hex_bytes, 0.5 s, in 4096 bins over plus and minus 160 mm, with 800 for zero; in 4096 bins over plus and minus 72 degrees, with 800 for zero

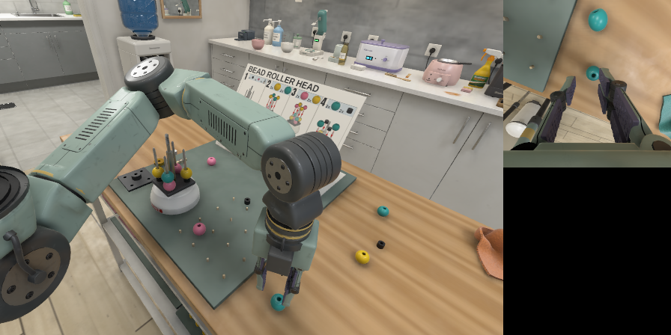R 64 404 236, 0 100 0, 96 0 -29, 35. Base. Camera 470, 3 57 82, 100 -6 0

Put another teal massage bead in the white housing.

800800800800800800B538247927FD
